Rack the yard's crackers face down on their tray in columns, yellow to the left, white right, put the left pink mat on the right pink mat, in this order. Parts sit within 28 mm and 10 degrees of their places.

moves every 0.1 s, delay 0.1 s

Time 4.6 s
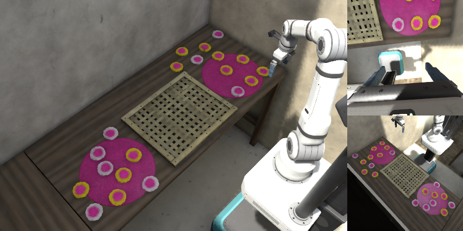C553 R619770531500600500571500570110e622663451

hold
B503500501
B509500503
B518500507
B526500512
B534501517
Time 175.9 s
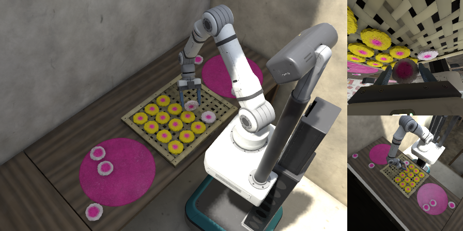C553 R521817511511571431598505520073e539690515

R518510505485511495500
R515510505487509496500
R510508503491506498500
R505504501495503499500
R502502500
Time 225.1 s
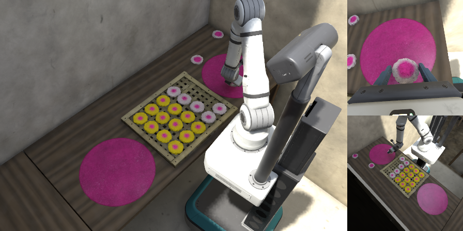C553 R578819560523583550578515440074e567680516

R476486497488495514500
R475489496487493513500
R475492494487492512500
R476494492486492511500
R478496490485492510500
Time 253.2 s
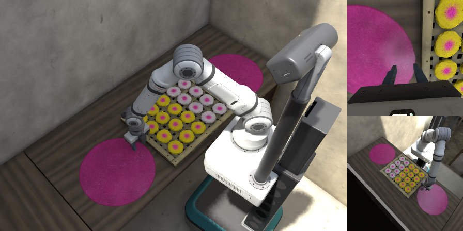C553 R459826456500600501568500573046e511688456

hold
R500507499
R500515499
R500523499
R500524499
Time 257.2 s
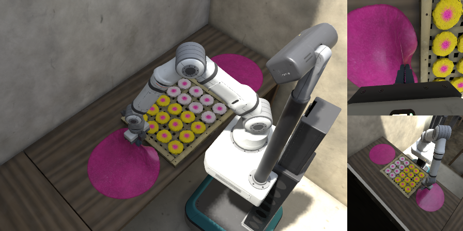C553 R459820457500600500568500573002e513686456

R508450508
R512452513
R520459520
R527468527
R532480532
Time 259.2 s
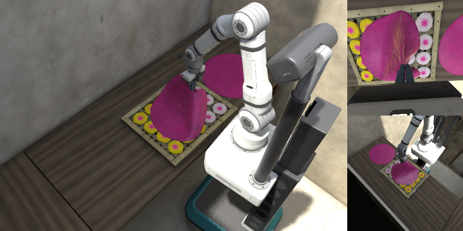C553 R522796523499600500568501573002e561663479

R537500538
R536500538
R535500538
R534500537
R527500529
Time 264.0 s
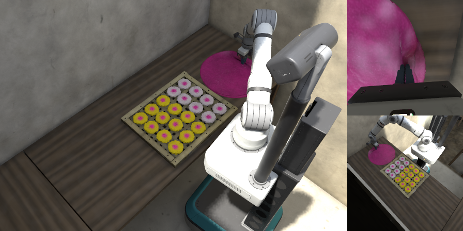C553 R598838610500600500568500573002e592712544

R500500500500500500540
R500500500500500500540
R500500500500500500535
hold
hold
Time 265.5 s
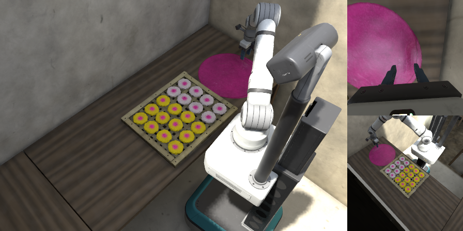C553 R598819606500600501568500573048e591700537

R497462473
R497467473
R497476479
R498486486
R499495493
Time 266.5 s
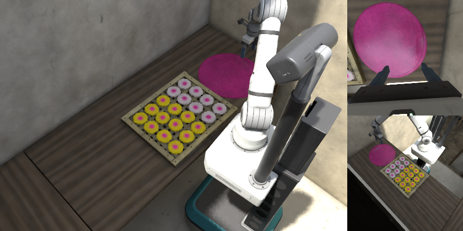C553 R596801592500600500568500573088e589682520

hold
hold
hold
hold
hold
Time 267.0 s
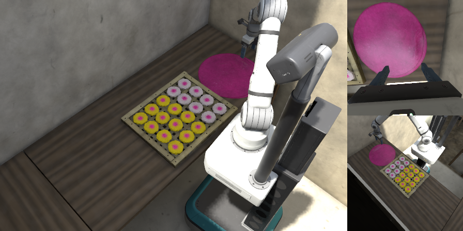C553 R596801592500600500568500573088e589682520

done
